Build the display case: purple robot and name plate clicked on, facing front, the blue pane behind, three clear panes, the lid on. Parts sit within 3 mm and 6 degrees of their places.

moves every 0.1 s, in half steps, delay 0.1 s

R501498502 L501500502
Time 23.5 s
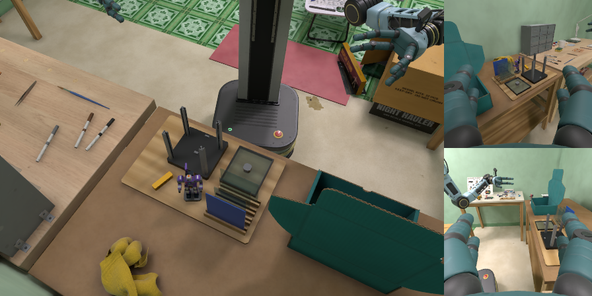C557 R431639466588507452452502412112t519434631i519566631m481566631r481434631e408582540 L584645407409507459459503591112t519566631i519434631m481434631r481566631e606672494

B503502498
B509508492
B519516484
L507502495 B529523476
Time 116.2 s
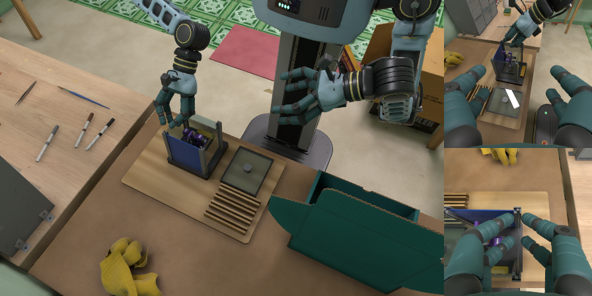C557 R458676388470574441411500546010t518487631i519513631m481513631r481487631e430627482 L527645378415547524527500596083t519550631i519450631m481450631r481550631e609678397

hold
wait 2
R501482502t500499500i500501500m500501500r500499500 L497510500502494499500t500488500i500512500m500512500r500488500
R501464502t500494500i500506500m500506500r500494500 L493522498502484496500
R497440505497492500500t500482500i500518500m500518500r500483500 L489536496503474492500t500488500i500512500m500512500r500488500
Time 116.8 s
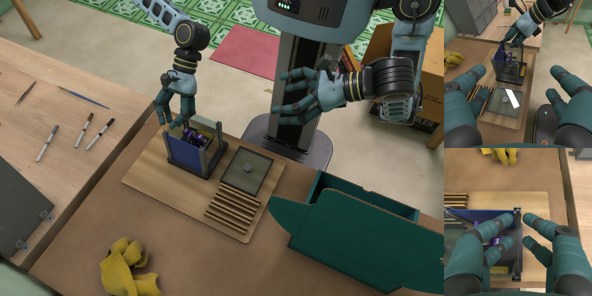C557 R458676388470574441411500546012t518486631i519514631m481514631r481486631e430627482 L526645377415547524527500596080t519548631i519452631m481452631r481548631e609679397

R491426511497484500500t500472500i500528500m500528500r500472500 L486544496503466492500t500488500i500512500m500512500r500488500
R480434517494472500500t500472500i500529500m500529500r500471500 L482552495505460490500t500488500i500512500m500512500r500488500
R474450522494464500500 L479556494504456489500t500499500i500502500m500502500r500498500e508514552
R470468524492458499500 L478558493505454488500t500488497i500520496m500520496r500480496e502514551
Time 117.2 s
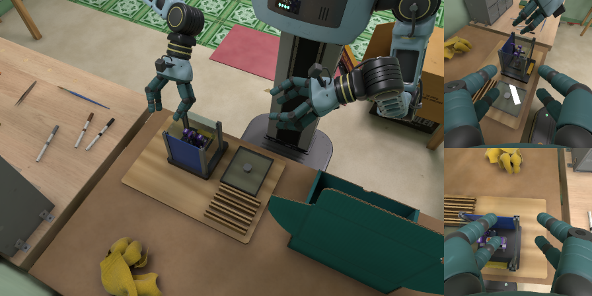C557 R456665389475574437408501538060t518460632i519537632m481537632r481463632e430622488 L524653376415551509509497600048t519531631i519467631m481467631r481533631e612680403

R469476525492456499500 L478558493505454488500t500496500i500505500m500505500r500495500e498512549
R469480525492456499500 L479558492505454488500t500483496i500523493m500523493r500477493e494510545
R470480524492456499500 L479558492504454489500t500502501i500497501m500497501r500503501e489510545
R472482522492458499500 L479556492504456489500e483508541
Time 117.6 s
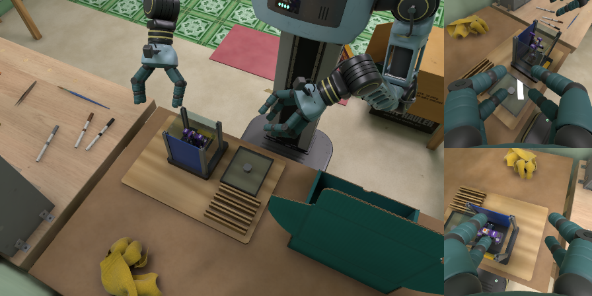C557 R451660393492571430401503513080t518452631i519548631m481548631r481452631e433617505 L519663374419557488481494598027t519523630i519479630m481479630r481521630e612683412

R473482521492460499500 L478550496504460489500t500507502i500490503m500490503r500510503e511496482
R476484518492464499500 L476542500505464490500e561452367
R479486516493468498500 L479540500503470492500e583392270
R482488513494470500500 L488544495505470493500e561338242
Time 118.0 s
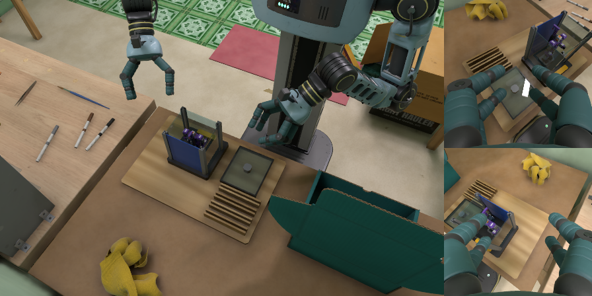C557 R446657397510567427401503489080t518452631i519548631m481548631r481452631e437614513 L515672373428563471457493590034t519526631i519475631m481475631r481525631e613682409

R482488513494470500500 L497550487506468492500e509310274
R479486516494468500500 L498552480506464489500e461324332
R479486518494466500500 L496550480506464489500e435372395
R476484521494462500500 L490552482507460486500e416430443
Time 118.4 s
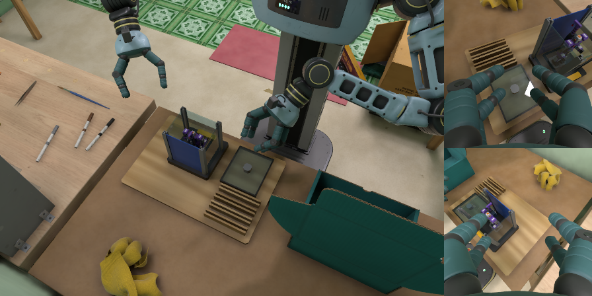C557 R443655399524565428404503471080t518452631i519548631m481548631r481452631e438614515 L512680372437566459441494580035t519526631i519474631m481474631r481526631e617654370

R473482521492460499500 L482554486507458486500e409480478
R473482521492456499500 L479554489507458486500e408506498
R473482521492456499500 L479552492505460488500e416512507
R478484517493462498500 L483544493505466490500e426504506
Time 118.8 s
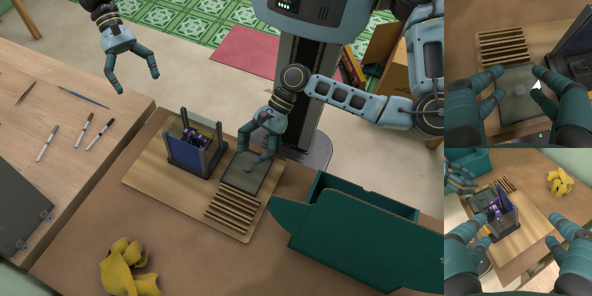C557 R438653403541562433414502450080t518452631i519548631m481548631r481452631e437614513 L509690369454572448422496563035t519526631i519474631m481474631r481526631e603647363

R483486514494470500500 L486536496503472492500e437494504
R492490509 L493522498502482496500e459492502
R498494504498492501500
hold
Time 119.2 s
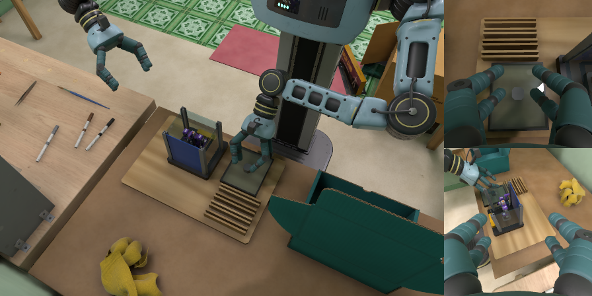C557 R434650405554559440425500434080t518452631i519548631m481548631r481452631e435615509 L506697368468575442412500548035t519526631i519474631m481474631r481526631e591647364

L503498500
hold
hold
hold
L501506502
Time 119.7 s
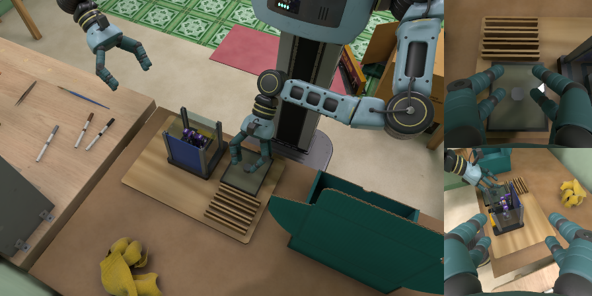C557 R434650405554559440426500433080t518452631i519548631m481548631r481452631e435615509 L506697367469575442412500547035t519526631i519474631m481474631r481526631e591647364

L503516500e493494498
L503526500e489488496
L503532500e486482493
L503530500e486484496
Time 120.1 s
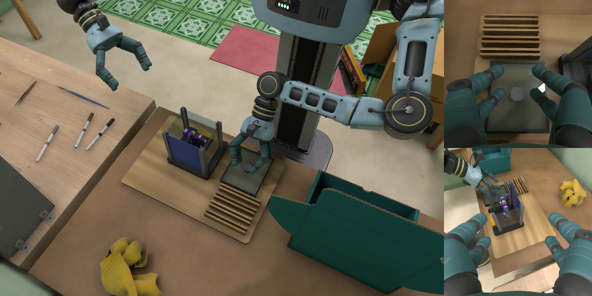C557 R434650405554559440426500433080t518452631i519548631m481548631r481452631e435615509 L506700367469575442412500547035t519526631i519474631m481474631r481526631e590646364

L503526500e487488498
Le492492499
hold
hold
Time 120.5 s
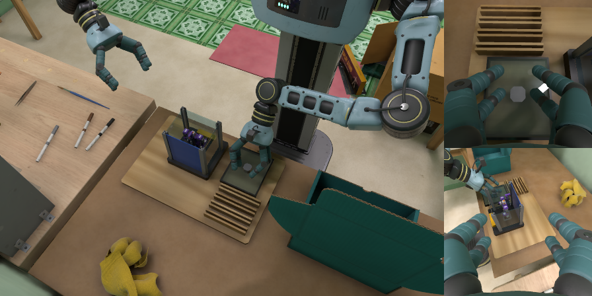C557 R434650405554559440426500433080t518452631i519548631m481548631r481452631e435615509 L506705367469575442412500547035t519526631i519474631m481474631r481526631e588643363

L504500502t500495500i500505500m500505500r500495500
hold
Lt500495500i500505500m500505500r500495500
Lt500495500i500505500m500505500r500495500
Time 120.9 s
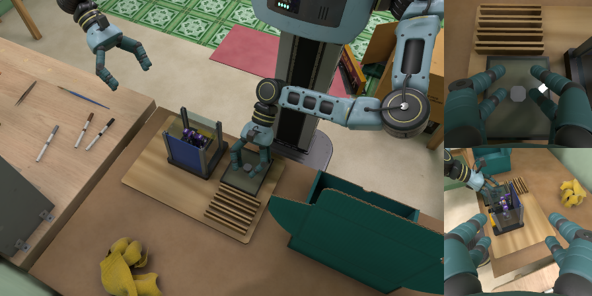C557 R434650405554559440426500433080t518452631i519548631m481548631r481452631e435615509 L506705367469575442412500547029t519522631i519477631m481477631r481523631e588643363

Lt500495500i500505500m500505500r500495500
Lt500498499i500503499m500503499r500497499
Lt500493497i500511496m500511496r500488496
Lt500488495i500520492m500520492r500479492
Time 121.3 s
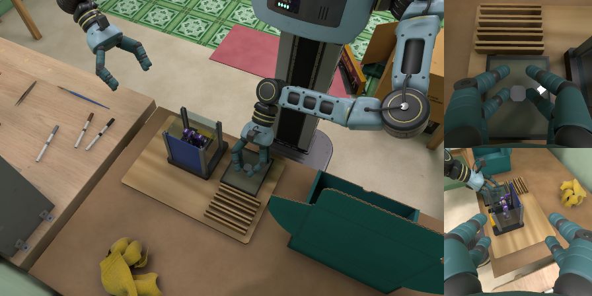C557 R434650405554559440426500433080t518452631i519548631m481548631r481452631e435615509 L506705367469575442412500547019t519517631i519482631m481482631r481518631e588643363

Lt500484493i500525488m500526487r500473487
Li500518491
L501498502t500508504i500488505m500501501r500500501
hold
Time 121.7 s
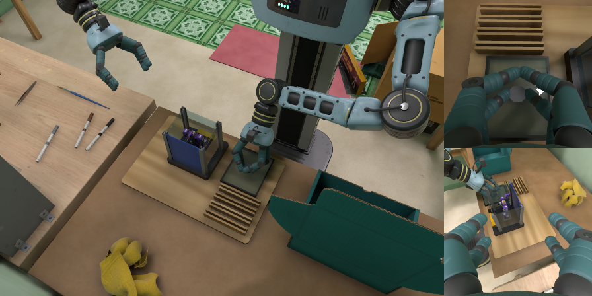C557 R434650405554559440426500433080t518452631i519548631m481548631r481452631e435615509 L507705367469575442412500547000t519508627i519497626m481484630r481516630e588643363

Lt500508504i500488505
Lm500503500
hold
Lr500497499
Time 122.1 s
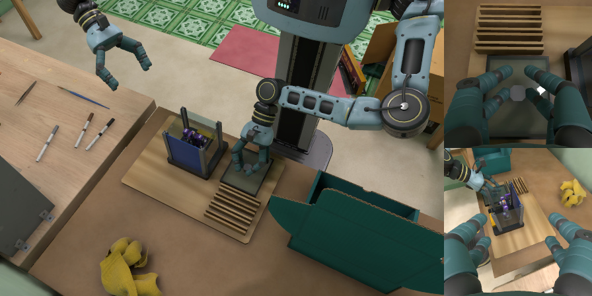C557 R434650405554559440426500433080t518452631i519548631m481548631r481452631e435615509 L506705367469575442412500547015t519516631i519485631m481482632r481518632e588643363

L503498500m500504499
L503482500500508500500r500496499
L503462500500516500500r500496499
L504436499500530500500m500504499r500495499
L504416499500538500500m500505499
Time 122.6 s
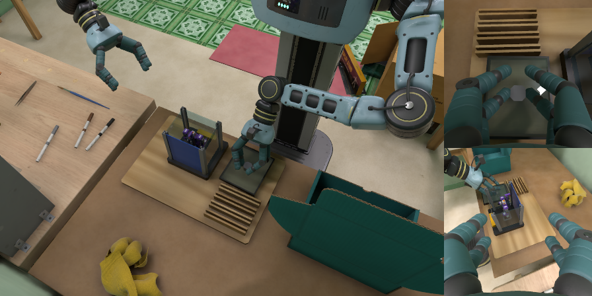C557 R434650405554559440426500433080t518452631i519548631m481548631r481452631e435615509 L506701367466576444415500552016t519516631i519484631m481483632r481518632e589642362

L504404499500546500500m500505498r500495498
L504398499500546500500r500495498
L503398497500548500500m500506498r500494498
L503400497501548502500
